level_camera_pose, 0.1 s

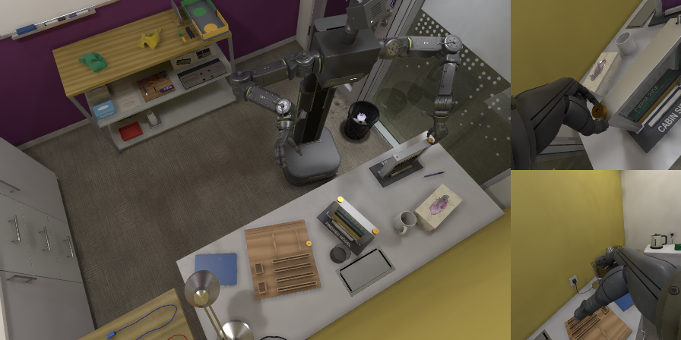R 120 994 523, 45 53 -72, -72 -27 -64, 81, tips 13 -10 103, 18 89 104, 3 90 105, -11 90 102, -24 88 86. L 869 1305 791, 0 100 3, -24 -3 97, 19, tips 12 -18 104, 13 -60 105, 6 -38 54, -8 -35 48, -19 -34 44. Base. Camera 2291, -2 90 43, 100 2 0
R530749381545553428428473436081t500500500i500500500m500500500r500500500l500500500 L717826448500600503476497597019t500500500i500500500m500500500r500500500l500500500 B500500500

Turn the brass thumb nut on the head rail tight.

L718826447500600500435500576018t500499500r500501501l501500501
